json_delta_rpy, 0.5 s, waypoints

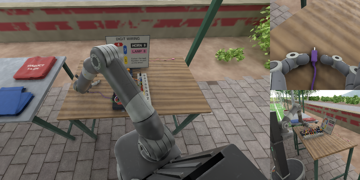R 769 266 810, 71 5 -70, 17 -98 11, 25, tips 0 -25 158, 30 122 159, 0 23 160, -30 125 157. Base. Head -26 53. Camera 7 124 1559, 54 -26 -80, -44 -90 0

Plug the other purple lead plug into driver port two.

{"arm": {"position": {"x": 0.6, "y": -0.6, "z": -2.7}, "grip": 0.11, "thumb": {"thumb_x": 0.0, "thumb_y": 3.3, "thumb_z": -0.4}, "index": {"index_x": 0.0, "index_y": 3.1, "index_z": -2.6}, "middle": {"middle_x": 0.0, "middle_y": -5.0, "middle_z": 0.0}, "ring": {"ring_x": 0.0, "ring_y": -0.2, "ring_z": 0.0}}}
